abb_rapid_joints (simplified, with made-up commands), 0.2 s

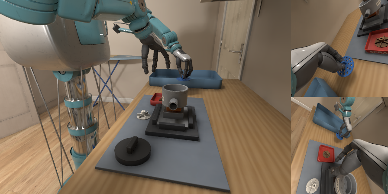R joints 54 34 -78 115 44 -59 23, 375 -27 182, 0 -1 -100, 54 84 0, 60, tips 16 13 125, 17 51 125, 5 127 121. L joints 64 51 -98 90 53 -18 22, 494 216 105, 9 -7 -99, -78 61 -12, 1, tips 15 -38 124, 22 -54 125, 4 -54 125. Torso joints 475. Base. Camera 488 -627 298, -22 91 -35, 97 23 -2
T_ROB_R: MoveAbsJ [53.9,34.4,-78.4,115.5,43.6,-58.8,23.0], v10, fine, tool0;
T_ROB_R: g_MoveTo 60.4;
T_ROB_R: Set_thumb [16.3,13.4,124.6];
T_ROB_R: Set_index [16.8,51.0,125.2];
T_ROB_R: Set_middle [4.5,126.6,120.7];
T_ROB_L: MoveAbsJ [63.7,50.7,-98.3,89.6,52.6,-18.0,22.2], v10, fine, tool0;
T_ROB_L: g_MoveTo 0.6;
T_ROB_L: Set_thumb [15.4,-38.3,124.3];
T_ROB_L: Set_index [22.4,-53.9,125.2];
T_ROB_L: Set_middle [4.3,-53.8,125.4];
Set_torso [475.1];
Set_base [0.0,0.0,0.0];

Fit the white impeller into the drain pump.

T_ROB_R: MoveAbsJ [56.6,42.5,-84.0,114.3,59.8,-47.5,-1.2], v300, fine, tool0;
T_ROB_R: g_MoveTo 60.0;
T_ROB_R: Set_thumb [16.1,14.3,124.8];
T_ROB_R: Set_index [16.8,50.7,125.4];
T_ROB_L: MoveAbsJ [63.8,50.7,-98.4,89.7,52.7,-18.1,22.1], v10, fine, tool0;
T_ROB_L: g_MoveTo 0.0;
T_ROB_L: Set_thumb [16.8,-57.6,117.0];
T_ROB_L: Set_index [20.2,-42.5,120.2];
T_ROB_L: Set_middle [4.7,-46.0,121.5];
Set_base [0.1,0.0,0.0];
